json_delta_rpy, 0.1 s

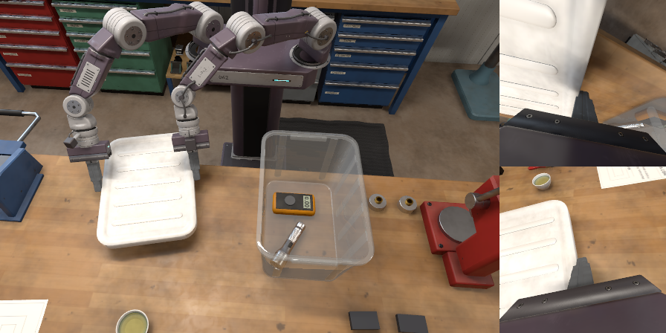R 564 -477 76, 56 11 -82, 21 -98 1, 0. L 498 -175 76, 55 14 -83, -22 97 1, 0. Camera 1078 18 993, -57 -2 -82, -6 100 2

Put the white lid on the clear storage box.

{"right": {"position": {"x": 0.1, "y": 2.0, "z": 23.0}, "rotation": {"roll": -0.1, "pitch": -0.1, "yaw": -0.7}}, "left": {"position": {"x": 1.1, "y": 2.2, "z": 22.5}, "rotation": {"roll": 0.1, "pitch": -0.1, "yaw": -0.3}}}
